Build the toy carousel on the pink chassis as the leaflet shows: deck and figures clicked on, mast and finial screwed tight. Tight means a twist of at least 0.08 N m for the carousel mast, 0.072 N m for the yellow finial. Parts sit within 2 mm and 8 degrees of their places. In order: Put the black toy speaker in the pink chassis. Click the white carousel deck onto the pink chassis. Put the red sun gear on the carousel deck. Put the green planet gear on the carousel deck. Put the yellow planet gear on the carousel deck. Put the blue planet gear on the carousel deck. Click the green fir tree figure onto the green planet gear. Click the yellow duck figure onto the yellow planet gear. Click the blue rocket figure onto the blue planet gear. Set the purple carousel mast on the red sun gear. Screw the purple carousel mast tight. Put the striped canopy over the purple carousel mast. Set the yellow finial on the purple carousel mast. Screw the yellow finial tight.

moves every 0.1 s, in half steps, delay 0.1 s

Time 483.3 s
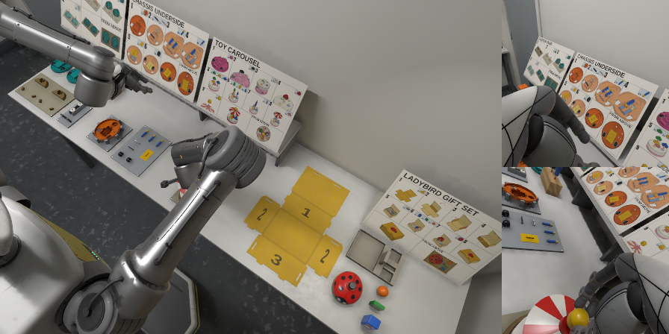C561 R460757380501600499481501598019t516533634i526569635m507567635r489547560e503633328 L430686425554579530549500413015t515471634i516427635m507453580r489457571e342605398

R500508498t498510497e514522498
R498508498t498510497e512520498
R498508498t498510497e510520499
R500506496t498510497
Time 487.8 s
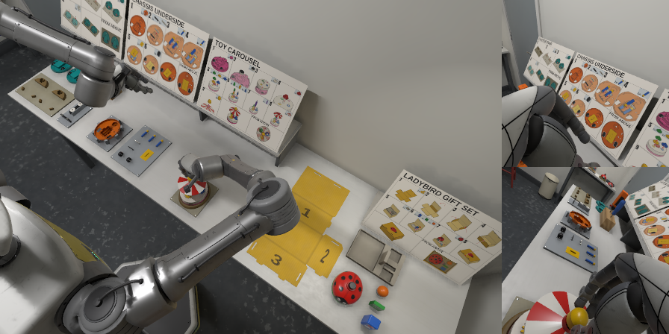C561 R461760380500600501433499574018t516534634i526569636m506566635r489547560e525659312 L430686425554579530549500413015t515471634i516427635m507453580r489457571e343604398

Rt500499500i500500499m500501500
Rt500499500
Rt500499500i500501500m500501500
Ri500501500m500501500
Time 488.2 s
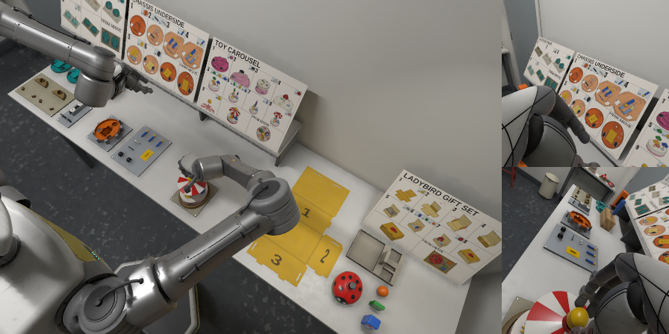C561 R461761381500600501433499574022t515531634i526570635m506567635r489547560e525659312 L430686425554579530549500413015t515471634i516427635m507453580r489457571e343604397

Rt500497500i500503500m500503500
Rt499496500i500505500m500506500r500498503
Ri500504500r500497507
Ri499501500r500497507
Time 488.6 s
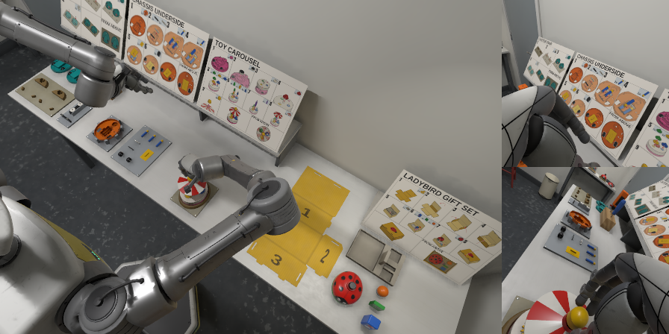C561 R461761381500600501433499574030t515528634i526575635m506573635r489545564e525659312 L430686425554579530549500413015t515471634i516427635m507453580r489457571e343604397

Rr500499506
R496498498498500502500r500500504
R496498498498494504500r500500503
R498500498500466504500
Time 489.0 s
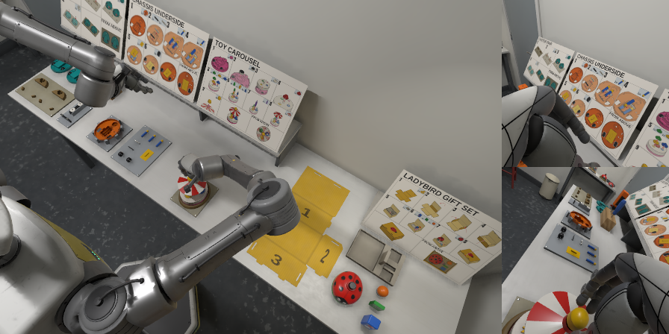C561 R460760381499600500432499573031t515527634i525574635m506574635r489544570e526662311 L430686425554579530549500413015t515471634i516427635m507453580r489457571e343604397

R500500496502434502500
R503500494502412502500
R500498498502398500500
R496498500502390500500
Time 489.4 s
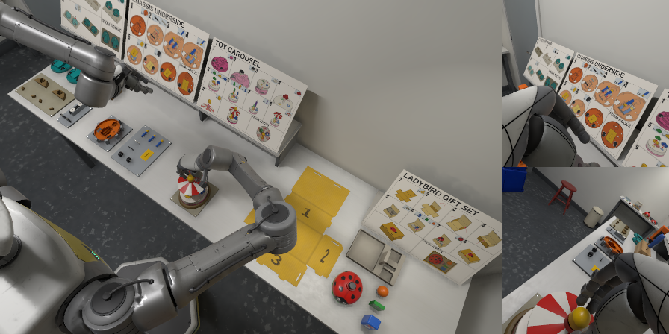C561 R461761380498600500403498524031t515527634i525574635m506574635r489544571e527683308 L430686425554579531549500413015t515471634i516427635m507453580r489457571e342604397

R494498499502388500500
R494498499502390500500
R498498500502390498500
R498498498502390496500
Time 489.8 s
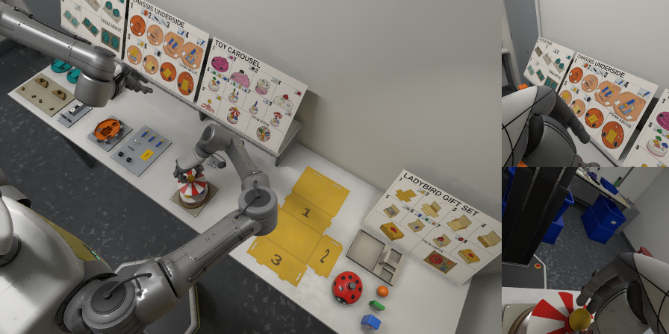C561 R460761380496600501415497447031t515527634i525574635m506574635r489544571e515686323 L430686425554579530549500413015t515471634i516427635m507453580r489457571e343604397

R498498498502390496500
R498498498500388496500
R500498498500388496500
R500498498502390496500
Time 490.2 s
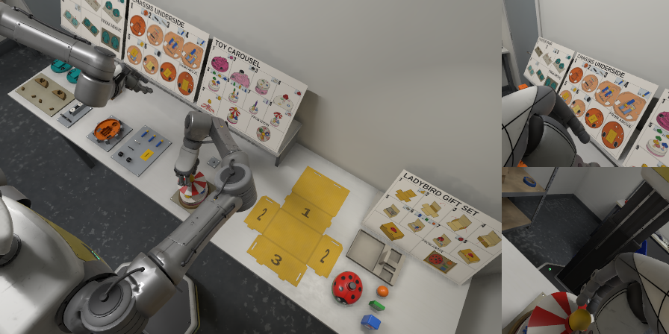C561 R460761380496600500478499402031t515527634i525574635m506574635r489544571e500682337 L430686425554579530549500413015t515471634i516427635m507453580r489457571e343604397

R500498498504390497500
R500496496505388495500
R502496496505388495500
R500496498502390496500
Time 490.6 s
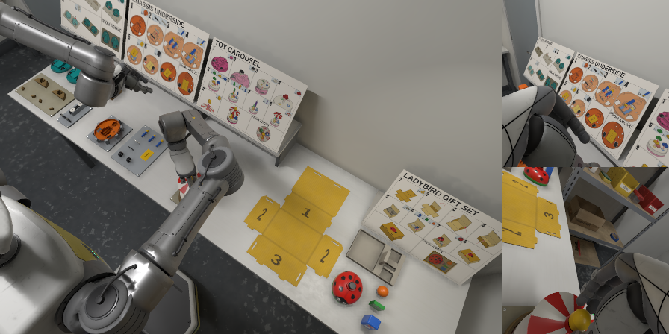C561 R460761380497600501554502416031t515527634i525574635m506574635r489544571e493673342 L430686425554579530549500413015t515471634i516427635m507453580r489457571e343604397

R502496498502390496500
R502498500504388499500
R502498498504388499500
R500496498504390499500
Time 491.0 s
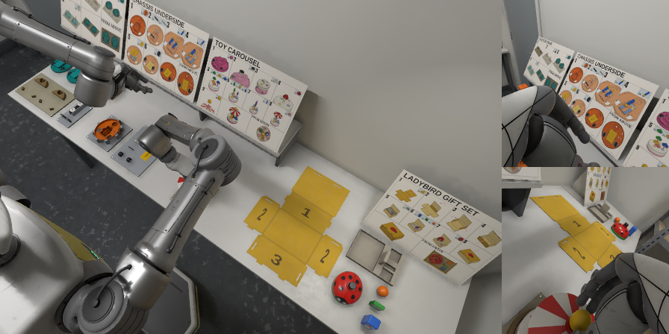C561 R460761380497600500595503470031t515527634i525574635m506574635r489544571e491665343 L429686425554579530549500413015t515471634i516427635m507453580r489457571e343604397

R500496498504392499500e514444486
R500496498502392498500
R500496496502390498500
R500496496504390500500
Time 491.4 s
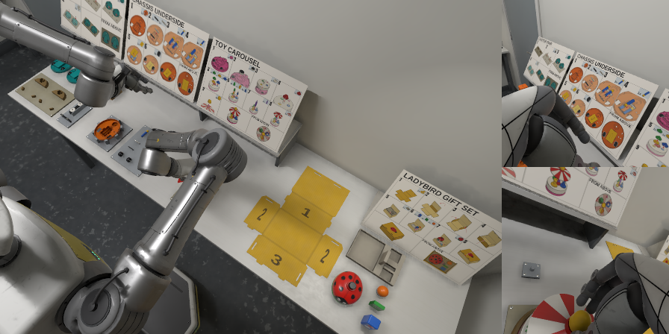C561 R460761381498600499583502556031t515527634i525574635m506574635r489544571e496651339 L429686425554579530549500413015t515471634i516427635m507453580r489457571e342605397

R500498496504392502500
R500498496504392502500e544460457
R500498498504390500500
R500496498504390500500
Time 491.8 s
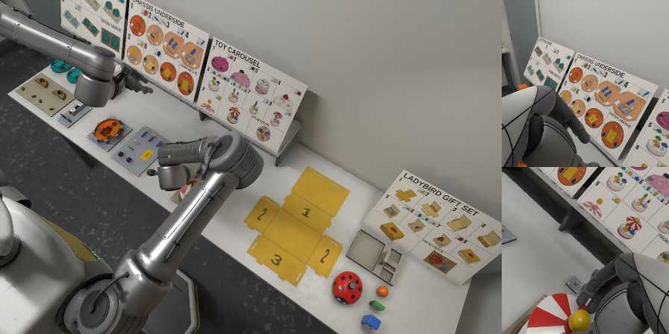C561 R460761381498600500519501598031t515527634i525574635m506574635r489544571e504642331 L430686425554579530549500413015t515471634i516427635m507453580r489457571e342605397

R502498496502392502500e539484461
R504496497502416502500e530494471
R504496499502456502500
hold
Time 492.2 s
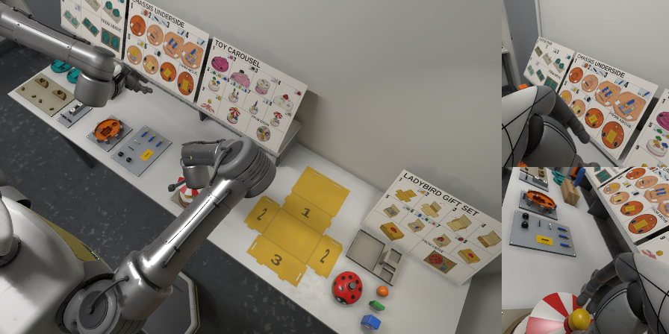C561 R460760380499600500461500592031t515527634i525574635m506574635r489544571e509639326 L430686425554579530549500413015t515471634i516427635m507453580r489457571e342605397

hold
R498500498500502502500
Rt501504500i500497500m500496500
Rt501506500i500496500m500495500
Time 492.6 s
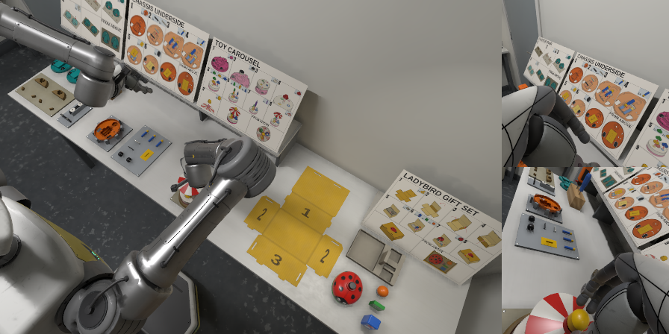C561 R460761380498600500461499592029t515528634i525574635m506573635r489544571e509639325 L430686425554579530549500413015t515471634i516427635m507453580r489457571e342605397

Ri500496500m500495500
Rt501505500i500496500m500495500
Rt500499500i500496500m500495500
Rt500501500i501500500m500499500
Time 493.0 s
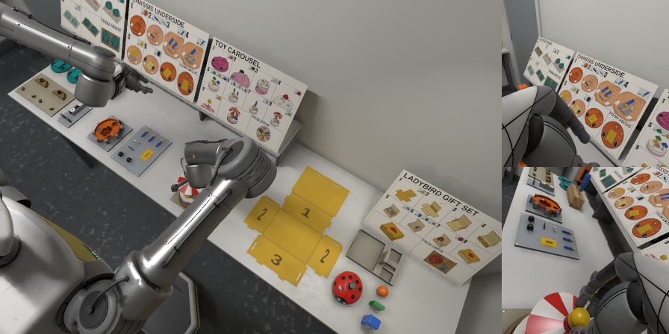C561 R460761380498600500461499592021t515531635i525569636m506567636r489544571e509639325 L430686425554579530549500413015t515471634i516427635m507453580r489457571e342605397

Rt501507498i500499499m500499499
Rt501513497i499497499m500498498r500500497
Rt501510497
Rt501508498m500496498r500500497
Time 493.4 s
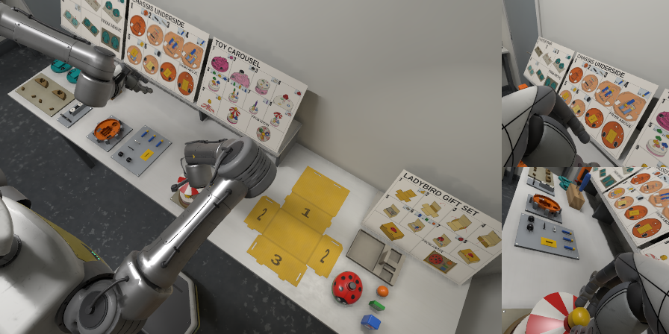C561 R460761380498600500461499592019t516534634i525570635m506568635r489544569e509639325 L430686425554579530549500413015t515471634i516427635m507453580r489457571e342605397

Rt500508498r500500497
R498500498t500508498i500495499r500500497
R498502498500524502500t500508498r500500497e528532485
R498502498500566502500t500509498r500501497
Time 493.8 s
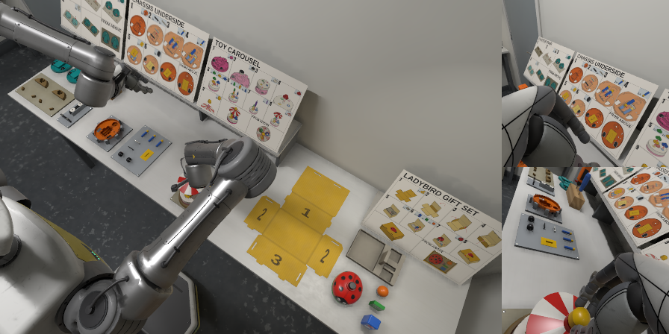C561 R460761381497600500466499594019t516533634i526569635m507567635r489544565e511642324 L429686425554579530549500413015t515471634i516427635m507453580r489457571e342605397

R500500496498598500500t500509498m500495499r500501497e533580492
R502500496498610500500t501511497r500501497
R498500498498612500500t501512497i499495499r500501498e468558544
R498500500496612498500t501512497
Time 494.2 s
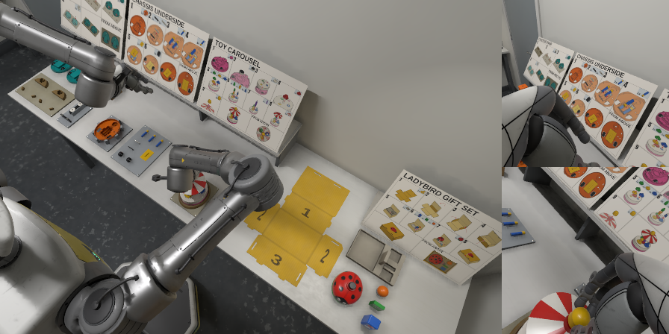C561 R460761380496600500538501592018t516533634i526569635m507566635r489545561e513656326 L430685425554579531549500413015t515471634i516427635m507453580r489457571e342605397

R498500500496610498500t501511497i499495498m500496498r500502499
R498502498496610498500t501511497
R500502498496610498500t501511497e440544549
R500500498496612498500t501512497
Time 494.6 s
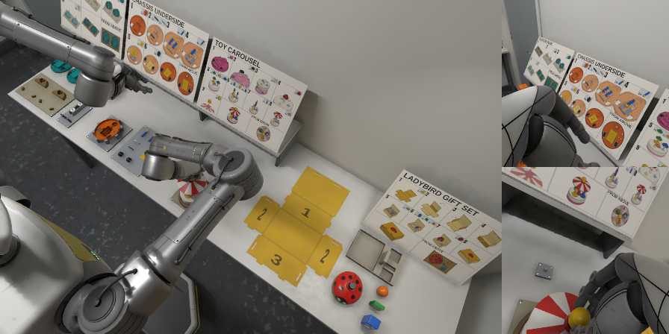C561 R460761380497600500593503538018t516533634i526568635m507566635r489547560e502665336 L429686425554579530549500413015t515471634i516427635m507453580r489457571e343605397

R500500498496612498500t501512497i499496499
R500500498496610500500t501512497e461548523
R500500496496610500500t501511497e463524522 Le501508504
R502500496498610500500t501511497i499495499e467514520
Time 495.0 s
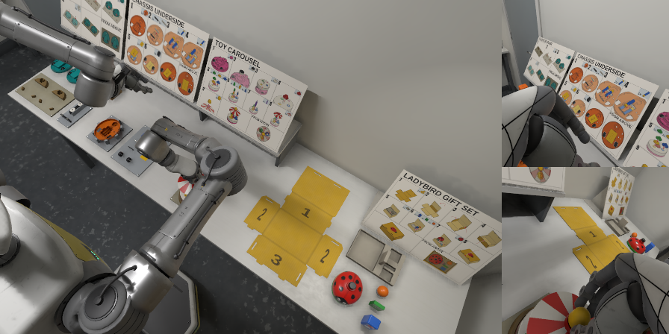C561 R460761380497600500592503460018t516534634i526569635m507566635r489547560e494673341 L430686425554579530549500413015t515471634i516427635m507453580r489457571e343605398

R502500498498610500500t500511497e481516510 Le502508502
R502500500498610500500t500511497
R502500498498612502500t500511497
R502500496498612502500t500511497
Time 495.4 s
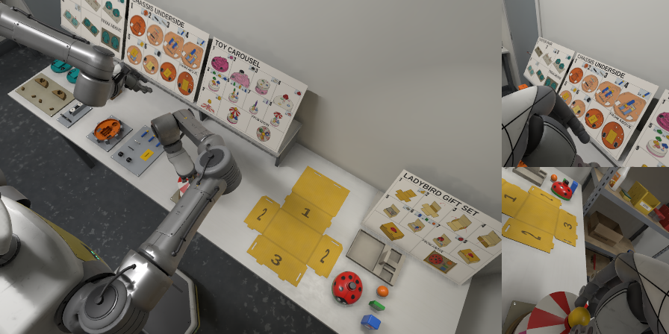C561 R460761380498600500545501411018t516534634i526569635m507567635r489547560e493676342 L429686425554579530549500413015t515471634i516427635m507453580r489457571e342605398

R504500497498612502500t500511497
R502500498498610502500t500511497
R502500498498610502500t500511497
R500500498498612502500t500511497
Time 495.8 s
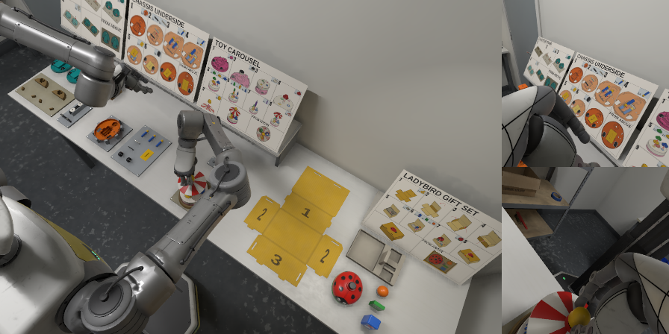C561 R460761380498600500459499409018t516534634i526569635m507567635r489547560e503687334 L430686425554579530549500413015t515471634i516427635m507453580r489457571e342605398

R502498496498612502500t500511497
R502498496500612502500t500511497
R502500496500612502500t500511497e572512420
R500498498500612502500t500511497
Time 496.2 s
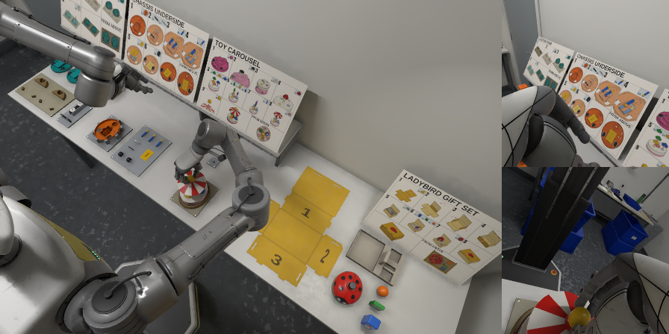C561 R460761380498600500406498465018t516534634i526569635m507567635r489547560e518691319 L430686425554579530549500413015t515471634i516427635m507453580r489457571e342605398

R500498498500610502500t500511497
R500500498500610502500t500511497
R500498498500606502500t500511497
R498498498500596502500t500511497e525430479
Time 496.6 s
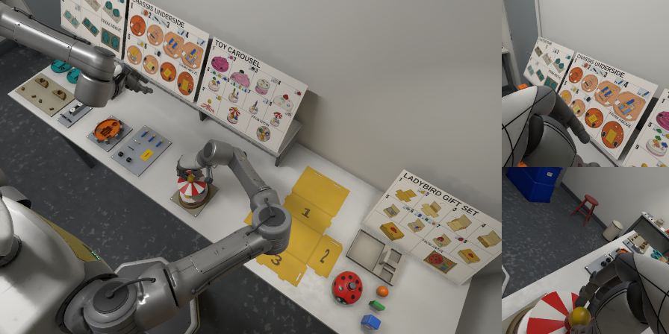C561 R460761380499600499406499533018t516534634i526569635m507566635r489547560e527688308 L430686425554579530549500413015t515471634i516427635m507453580r489457571e342605398

R496498498500584502500t500511497e502380518
R498498498502554502500t500511497
R498496498502522500500t500511497
R498498498t500511497
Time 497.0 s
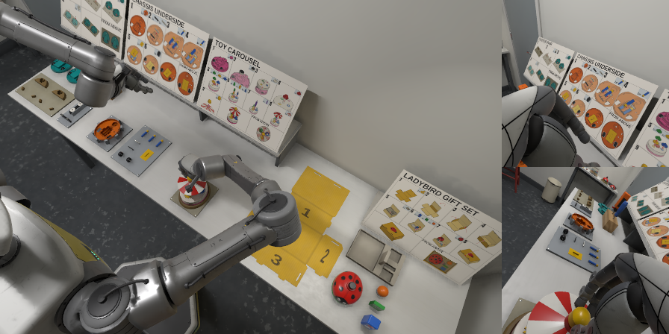C561 R460761380497600500433499574018t516534634i526569635m507567635r489547560e528667309 L429686425554579530549500413015t515471634i516427635m507453580r489457571e343605398

Rt500511497
Rt500511497
Rt500509498i499496499m500497499
Rt500503499i500498499m500499499
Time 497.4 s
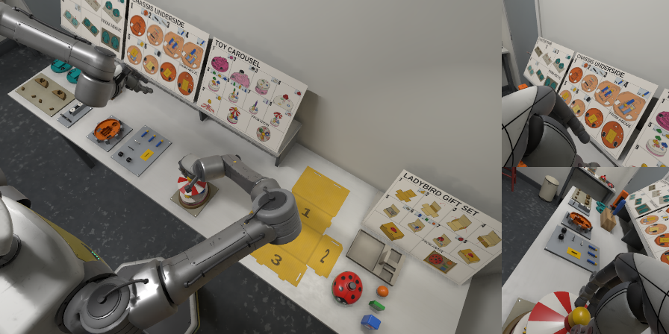C561 R460761380498600500433499574019t516533634i526569635m507567635r489547560e528667309 L430686425554579530549500413015t515471634i516427635m507453580r489457571e342605398

Rt500499500i500501500m500501500
hold
Ri500501500m500501500
Rt500499500i500501500m500501500
Rt500498500i500503500m500503500
Rt499495500i500505500m500506500r500499503
Ri500503500m500505500r500499505
Rr500499506
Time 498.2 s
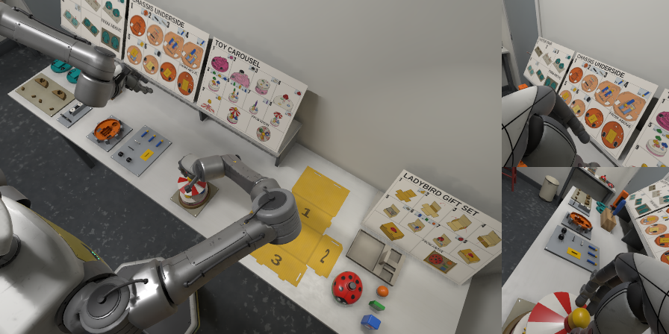C561 R460761380498600500433499574027t515529634i526573635m507571635r489547561e528667309 L430686425554579530549500413015t515471634i516427635m507453580r489457571e342605398

Rr500499506
Rr500498505
R498496498500498500500r500498504
R498498498500470500500
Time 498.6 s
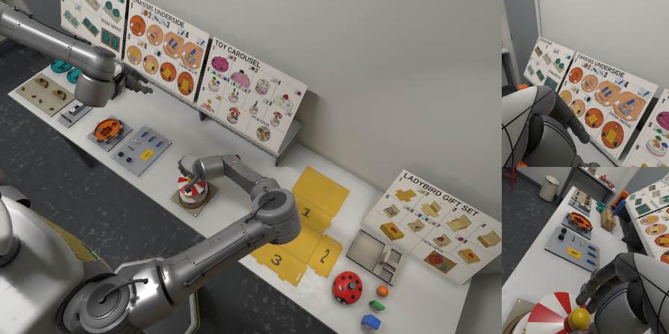C561 R460761381498600500433499574031t515527634i526575635m507574635r489545569e528667309 L430686425554579530549500413015t515471634i516427635m507453580r489457571e342605398

R498498498502436500500
R502500496502412500500
R500498496504398500500
R498498498504390502500
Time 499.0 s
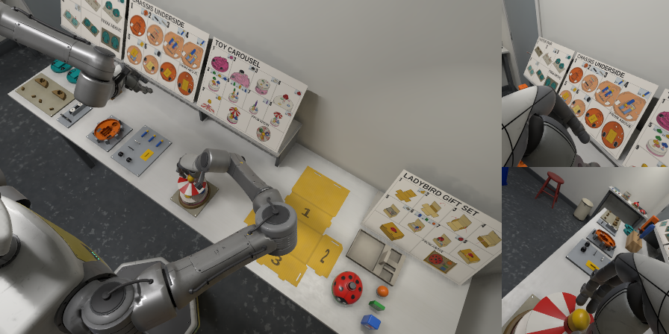C561 R460761380498600500410499543032t515527634i526575635m507574635r489543571e529682306 L430686425554579530549500413015t515471634i516427635m507453580r489457571e342605398

R496498500502386500500
R496498500502386498500
R496498500502386498500
R498498498500386498500
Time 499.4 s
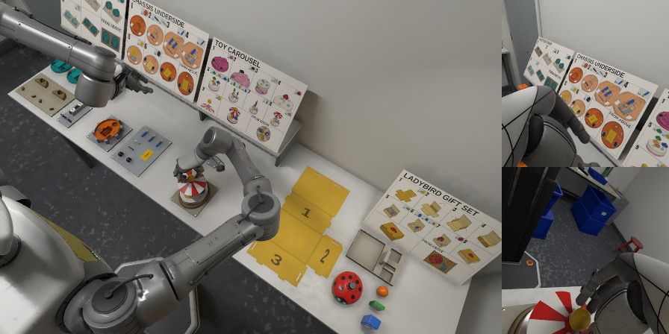C561 R460761380497600501410497456032t515527634i526575635m507574635r489543571e515688323 L430686425554579530549500413015t515471634i516427635m507453580r489457571e343605398

R498498498500386496500
R500498496502384496500
R500498498502384496500
R500496498503386494500
